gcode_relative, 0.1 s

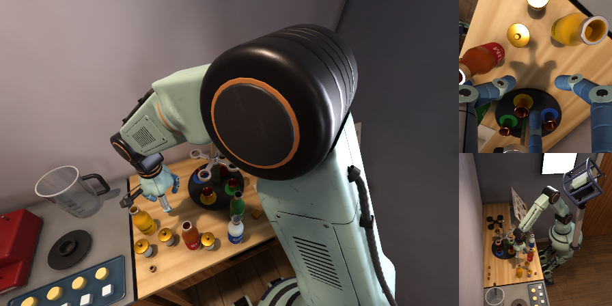R 396 252 181, 0 0 -100, 100 7 0, 58, tips 0 -37 146, 32 18 147, -32 19 146. Base. Camera 45 179 712, 63 -26 -73, -39 -92 0

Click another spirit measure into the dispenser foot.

G91 G1 X-16.6 Y10.0 Z-12.4 A-0.1 B0.0 C0.2 S58.1
